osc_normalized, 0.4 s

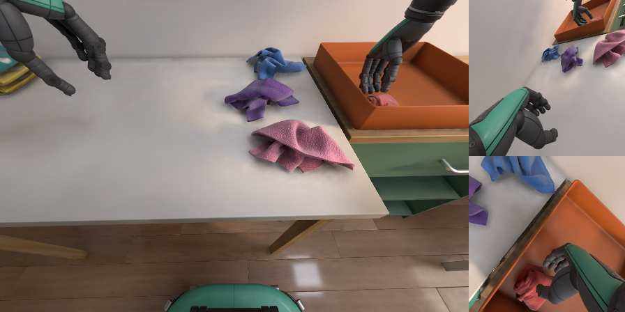R 635 -359 852, -58 -1 -81, 81 0 -58, 38, tips 15 20 125, 21 73 126, 4 74 125, -13 73 122, -28 76 109. L 499 234 951, 0 -1 -100, -84 54 0, 40, tips 15 -20 124, 21 -74 126, 4 -74 125, -13 -75 122, -28 -77 109. Base. Head 0 32. Camera 245 0 1088, 60 0 -80, 0 -100 0

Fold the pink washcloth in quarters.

[0.054, 0.002, 0.024, 0.006, -0.122, 0.003, 0.21, 0.000, 0.000, 0.000, 0.000, 0.000, 0.000, 0.000, 0.000, 0.000, 0.000, 0.000, 0.000, 0.000, 0.000, 0.000, 0.000, 0.000, 0.000, 0.000, 0.000, 0.000, 0.17, 0.000, 0.000, 0.000, 0.000, 0.000, 0.000, 0.000, 0.000, 0.000, 0.000, 0.000, 0.000, 0.000, 0.000, 0.000, 0.000, 0.000, 0.000, 0.000, 0.000]
